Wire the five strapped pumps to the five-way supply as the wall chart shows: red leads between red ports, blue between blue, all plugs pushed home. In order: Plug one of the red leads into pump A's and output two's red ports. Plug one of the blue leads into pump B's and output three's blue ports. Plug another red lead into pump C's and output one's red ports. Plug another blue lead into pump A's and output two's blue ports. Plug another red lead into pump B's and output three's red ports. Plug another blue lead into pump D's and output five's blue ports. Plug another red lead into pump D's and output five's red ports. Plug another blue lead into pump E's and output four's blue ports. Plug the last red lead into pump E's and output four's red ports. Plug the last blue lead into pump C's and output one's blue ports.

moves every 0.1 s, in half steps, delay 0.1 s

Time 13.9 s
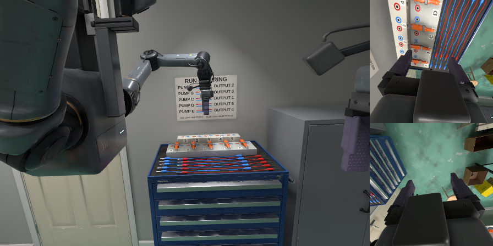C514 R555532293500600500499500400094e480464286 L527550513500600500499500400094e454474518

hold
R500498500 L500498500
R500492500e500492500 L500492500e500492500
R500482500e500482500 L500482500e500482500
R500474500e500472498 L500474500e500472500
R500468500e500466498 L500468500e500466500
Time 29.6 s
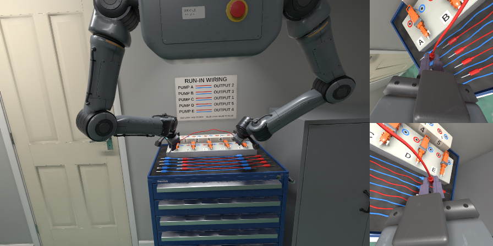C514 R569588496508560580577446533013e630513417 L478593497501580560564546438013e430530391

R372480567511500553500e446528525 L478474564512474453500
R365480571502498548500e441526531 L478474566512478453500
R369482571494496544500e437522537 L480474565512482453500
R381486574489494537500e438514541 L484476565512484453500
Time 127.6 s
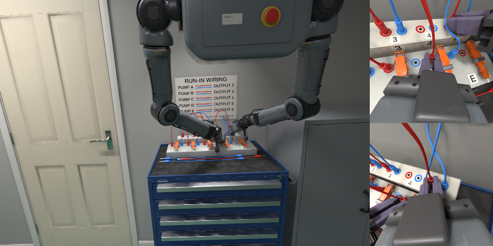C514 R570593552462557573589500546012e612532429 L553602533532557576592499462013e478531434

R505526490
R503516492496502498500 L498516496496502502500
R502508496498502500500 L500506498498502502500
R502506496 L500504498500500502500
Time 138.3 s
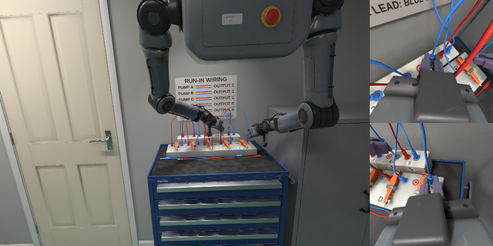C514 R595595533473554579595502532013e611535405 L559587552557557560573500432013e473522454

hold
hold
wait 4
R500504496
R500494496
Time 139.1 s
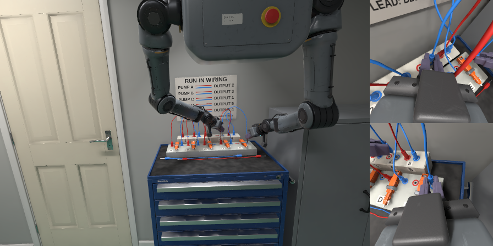C514 R595595533473554580595502532013e611535405 L559587552556557560573500432013e474522454

R500488496
R500486500
hold
hold
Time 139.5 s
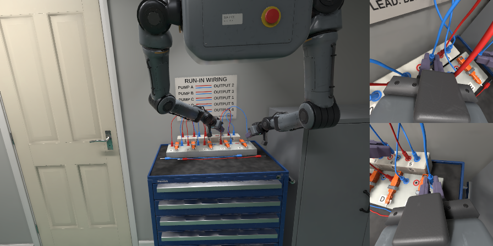C514 R595593532473555579595502531013e611535404 L558587552556557560573500432013e474522454

R498498500
hold
hold
R500508504500498500500
R499514508502498500500
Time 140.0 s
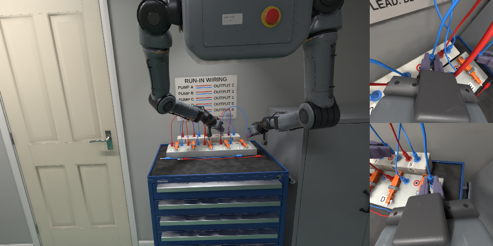C514 R595593532473555579595502531013e611535404 L558587551556557560573500432013e474522454

R499516506
R498520500
hold
R500514496
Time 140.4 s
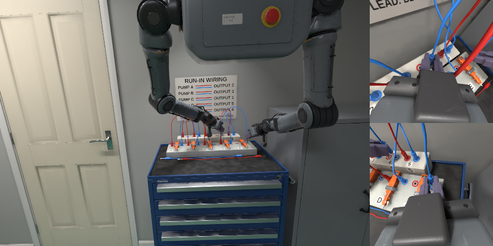C514 R595595534472554580595501532013e611535406 L558587552556557560573500432013e474522454

R501514494496500498500
hold
hold
R501504494
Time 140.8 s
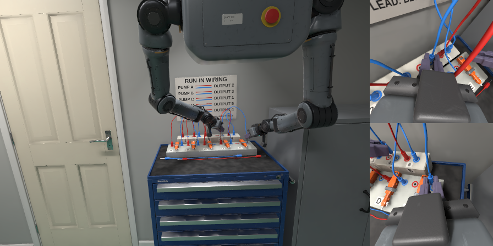C514 R595595534472553580595501533013e611535406 L558587552556557560573499432013e474522454

R500496496
R500490496
R500486500
hold
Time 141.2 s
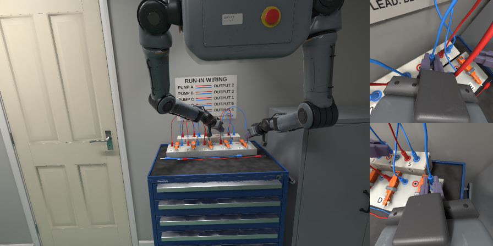C514 R595594534473555579595501532013e611535406 L558587551556557560573500432013e474522454

R500498500
hold
hold
R500504502502500502500
R498510504504500504500
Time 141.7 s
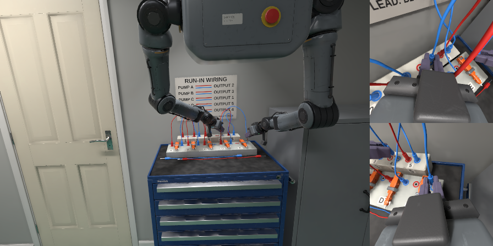C514 R595593534473555579595501532013e611535405 L558587551556557560573500432013e474522454

R498516504
R500520500
hold
R500510496
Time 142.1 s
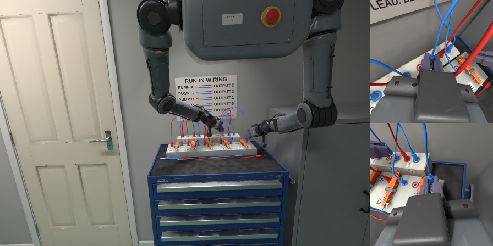C514 R595596535471552580595502532013e611535407 L558587552556557560573500432013e474522454

hold
hold
hold
R500514496 L498514498
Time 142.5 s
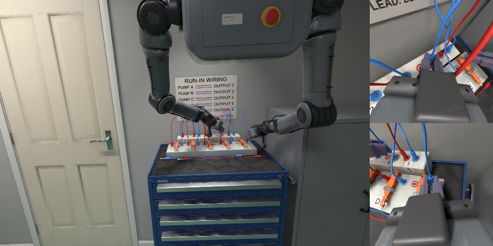C514 R595597535471553580595502532013e611535407 L558587552556557560573500432013e474522454

R501526494498500498500 L496526498500500502500
R501536492496502498500 L496534498
R503550490492502497500 L494538495498498504500
R503554486488500497500 L493538491495498506500
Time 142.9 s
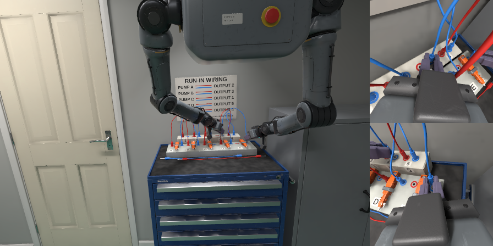C514 R595598535471550581595501532013e611534408 L559591552557556560573500431013e476522454

R506550482484502495500 L491540491
R506548480 L491530491494500505500
L491526491
R503532484490500497500 L493516493497498506500
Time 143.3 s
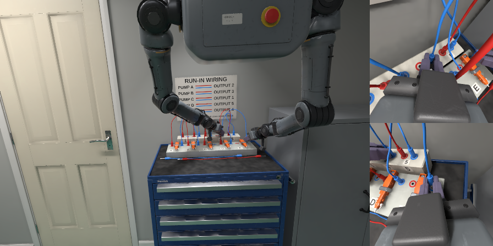C514 R595600535471551581595502532013e611534409 L559593552557556560573499431013e477522455

R503522488494500497500 L494508495500498502500
R503520490 L496506496
R503518490
hold
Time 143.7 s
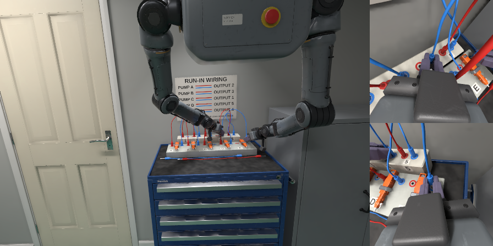C514 R595600535471550582594502533013e611535409 L559593552557556560573500432013e477523454

hold
R500502496500500500500
hold
hold
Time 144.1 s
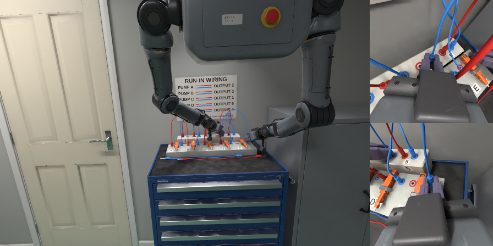C514 R595600535471549582594502533013e611535409 L559593552557556560573500432013e477522455

R500502498
R500500498500500500500
hold
hold
hold
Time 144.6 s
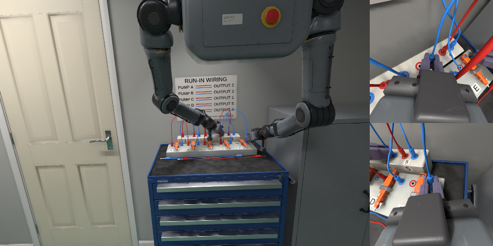C514 R595600535471548582594502533013e611535409 L559593552557556561573500432013e477522455

R500500498498500500515
R500500498498500500505
L496506498
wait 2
R494502497
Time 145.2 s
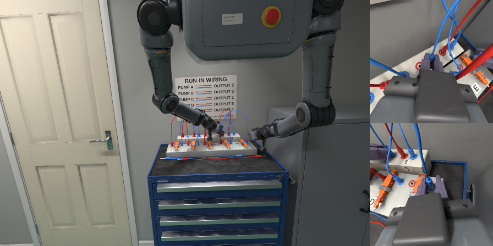C514 R595600535471549582595502533018e611535409 L559593552557556560573500432013e477522455

R498500498496500498500
R500488496487500493500
R501480494483500492500
R500486496490500495500
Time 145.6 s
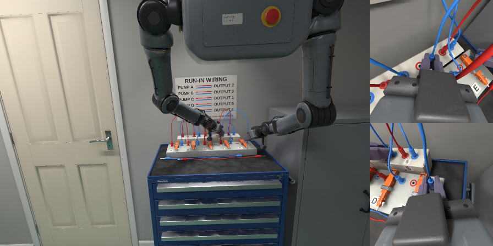C514 R595598535472555579595500533018e611535408 L559593552557556560573500432013e477522455

hold
hold
R500500500500500500482
hold
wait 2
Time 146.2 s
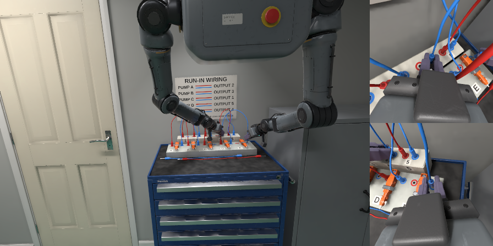C514 R595597534473557577595500533018e611535407 L559593552557556560573500432013e477522455

hold
hold
hold
R500506498
R500512498498500500500
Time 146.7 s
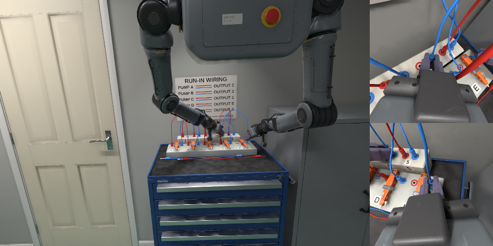C514 R595597534473557578595500533013e611535407 L559593552557556560573500432013e477522455

R500524496
R500534496496500498500
R501534494
R503536492494500497500
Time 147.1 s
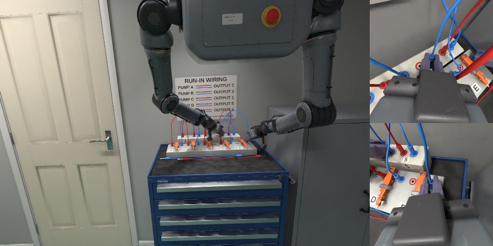C514 R595600534473558577594500533013e611535409 L559593552557556560573500432013e477522455

R503526492
R503522490
R501516492496500500500
R500506496500500500500
R500500498
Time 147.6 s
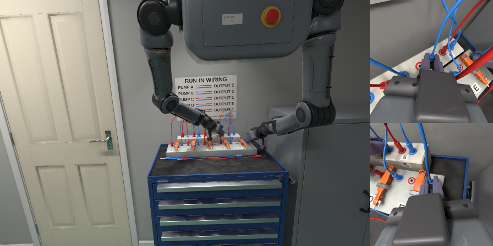C514 R595602534473558577594500533013e612535409 L559593552557556560573499432013e477522455

hold
hold
L500500498500500500500
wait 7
R500500498500500500515 L500500500500500500514
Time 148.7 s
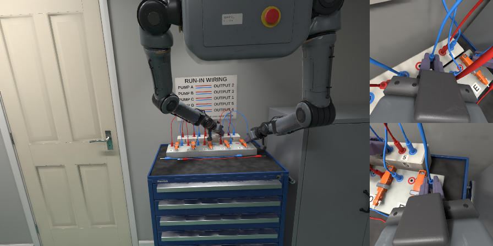C514 R595602534473557577594500533013e612535409 L559593552557556560573500432013e477522455

R500500498500500500508 L500500500500500500509
hold
hold
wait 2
L498500498
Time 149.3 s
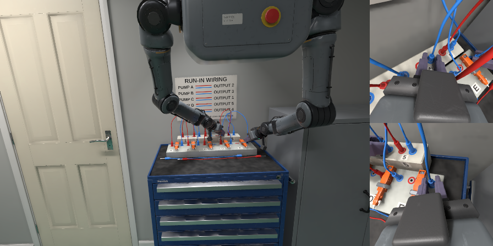C514 R595602534473558577594500533021e612535409 L559593552557556560573500432022e477522455

R503494492 L480500478500500502500
R506484482 L454500452
R506478472 L432500428
R509472469 L423494417
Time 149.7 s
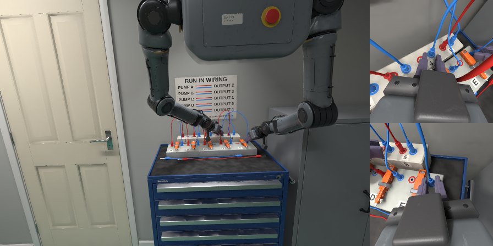C514 R596600532473558577594500533021e612534407 L554593547556557560573500432022e470525450

R511470467500502496500 L419490415502500504500
R511474465499504490500 L419492415503498508500
R507482466492504473500 L428496426506498523500
R501492468488504455500 L443500443510498541500
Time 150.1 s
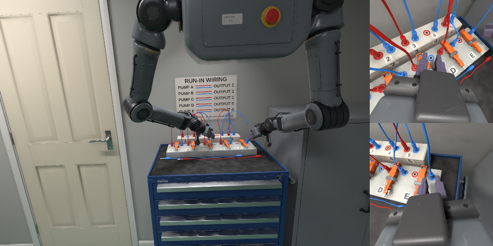C514 R598593525476559577595496532021e613534397 L536591528554558561574503432022e449526432

R499500470482500448500 L453502460511498555500e475492484
R497506468477492446500 L459506466511498561500
R499508470472484447500 L462508471507500563500
R499510470468476455500 L462510471500504564500
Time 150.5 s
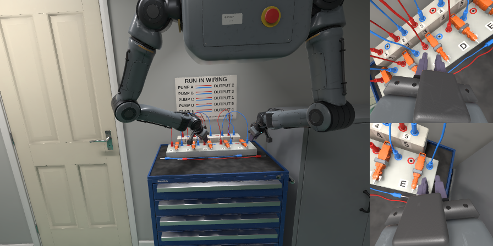C514 R598593517500573568587467536021e612533392 L524592517528569567567536435022e442524427

R498512472463470461500 L460512474494506564500
R500514472461468464500 L458514474489506559500
R502514472457464466500 L456516474481506557500
R502516472455462468500 L456516476475508556500
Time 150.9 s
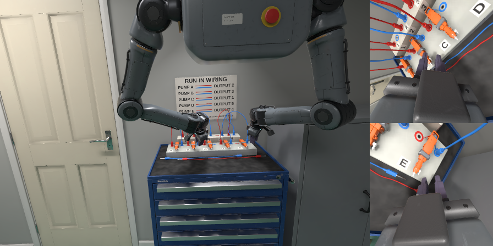C514 R597595511512587548564456563021e620533400 L515594510497577563540559430022e445524434

R504516474455462468500 L458518478469508552500
R506518472453464468500 L456520478462508549500
R506520472455466464500 L456522478454510544500
R508520475457468460500 L456522480448508540500
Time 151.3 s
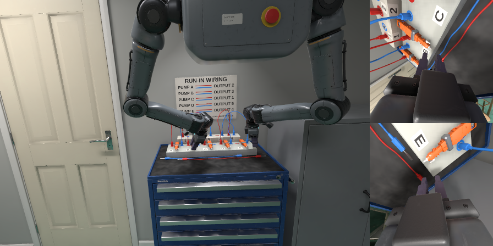C514 R598599504525594522532471590021e627531415 L505598504468583546513551415022e449523442

R510520477463472461500 L458526480447508536500
R510522481469476461500 L463528483447506530500
R507526485479484470500 L473528486458504520500
R505526492490492481500 L485528493475502510500
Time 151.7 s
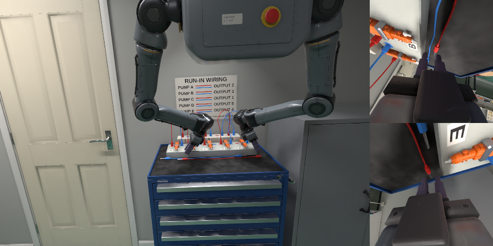C514 R600604499550586504505492600021e627528431 L496604500447584514497515401022e459527440

R502520496495496492500 L492522495490500505500
hold
L502500502500500500500
hold
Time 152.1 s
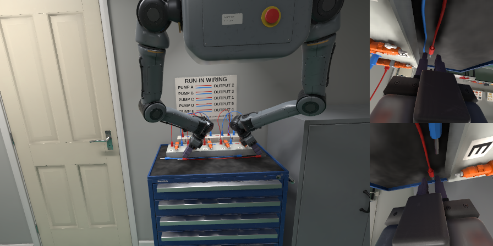C514 R600608498557582502501497600021e624528435 L494608499443582505496503400022e465528440

L500500500
hold
hold
L500498502
hold
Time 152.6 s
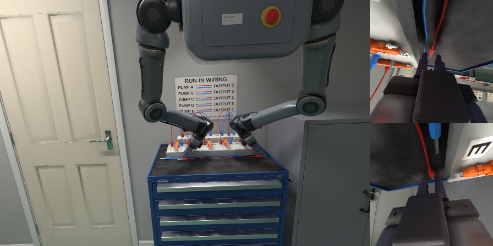C514 R600608498557582502501497600021e625528435 L494608499443582505496503400022e465528440

hold
hold
R500514498 L502514498500498500500
R500528500500502498500 L503526494500496500500
R500526500 L503526492
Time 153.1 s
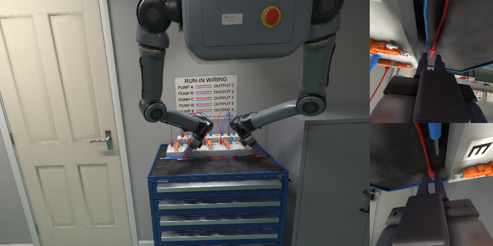C514 R600609498557582502501497600021e624528435 L494609499443582504496503400022e466528440

R498518500 L501518494
L500510496
hold
hold
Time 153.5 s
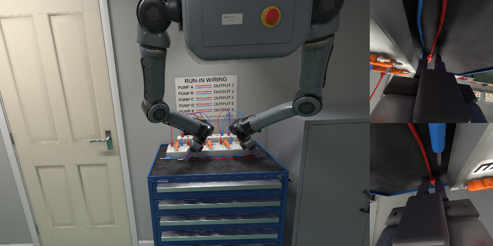C514 R600613498558581501501497600021e621528436 L494613498443582504498503400022e468529440

hold
R500502500500500500479 L500502498500500500479
hold
hold
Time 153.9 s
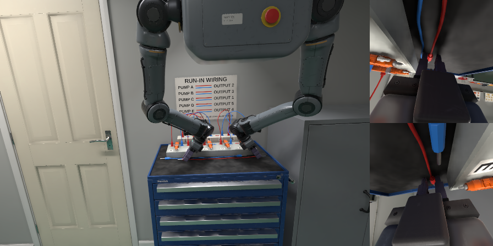C514 R600613498558581501501497600021e621528436 L494613498443582504498503400021e468529440

hold
hold
hold
R502490502504500502500 L500490504504500498500
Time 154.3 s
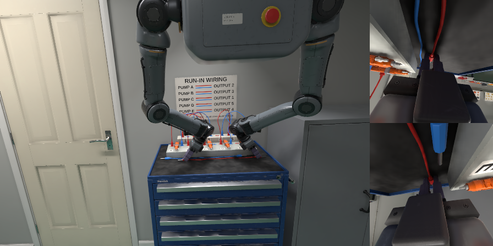C514 R600613497558581501501498600013e621528436 L495613498443582503498502400013e468529439

R502470502508502505500 L499470506508498497500
R500458504515508507500 L499456506521496494500
R499460508529516515500 L499454510535494489500
R499466510538524519500 L499458512546490482500
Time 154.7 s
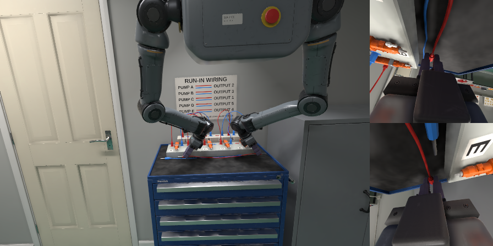C514 R600607498555583505504491600013e626528434 L495608499445583510499511401013e462528439

R501470512542528522500 L501464514552488476500
R499472516542530524500 L501468516550486474500
R496474518542532524500 L500468518547484470500
R496474518540534524500 L504470520545482466500
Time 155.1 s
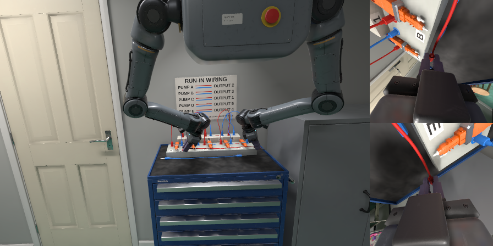C514 R600600501543588522528464589013e636526428 L495599502457582537513546412013e446522441

R494474518538534525500 L504472522541482465500
R494476520538536527500 L508474523535482463500e478490494
R492476523538536529500e496508476 L512476523532482459500e482504472
R486476523537536531500 L522478524528482454500e485508463
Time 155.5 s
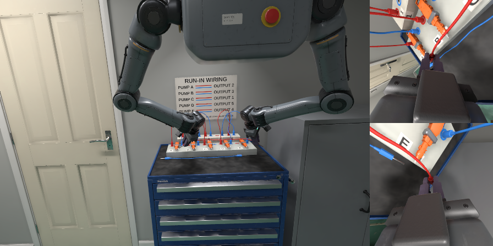C514 R599595505534586538558449563013e640525424 L496592507472577557540563433013e438517443

R478478524537538533500 L532478529524484452500e491510461
R471478530539538534500 L554478529520486450500e503516464
R459480531539538536500 L576478529517488447500e518522473
R449480532541536538500 L600478531513490445500e534526481
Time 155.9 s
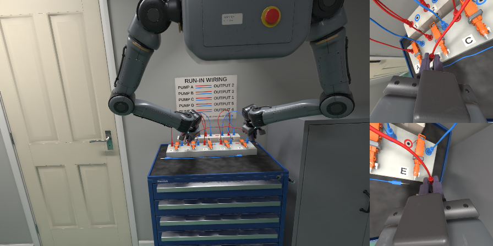C514 R594589511525581554585455528013e635528418 L504587513492572569570554452013e437519435

R443480535543536540500 L615478534511492441500e547528486
R445482537543534540500 L617480536507494440500e553528493
R451486538539530539500 L607482541505496444500e552524501
R464498539531524531500 L589490558504498456500e557516517
